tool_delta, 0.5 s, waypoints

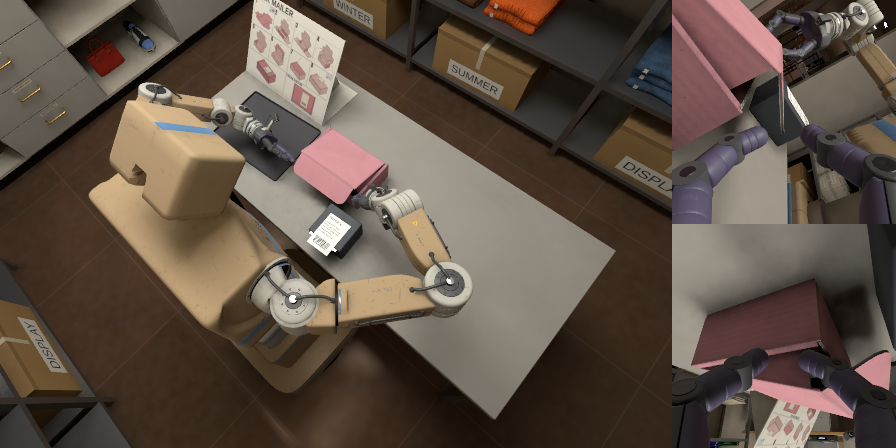R -2 1025 548, -22 79 58, -93 0 -36, 22, tips 0 -20 146, 0 19 147. L -246 1031 689, 71 3 -71, -31 -88 -35, 24, tips 0 21 146, 0 -20 147. Base. Camera 1125, -8 91 40, 100 9 0

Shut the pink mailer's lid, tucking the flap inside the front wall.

R498503511500500500499t500500500i500500500 L501502514500500500499t500499500i500500501
